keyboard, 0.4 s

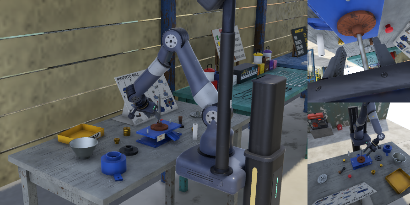R -5 677 1969, 41 71 58, -82 0 57, 50. Base. Camera 817, 0 29 96, 100 1 0

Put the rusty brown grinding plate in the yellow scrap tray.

> d15 f25 w20
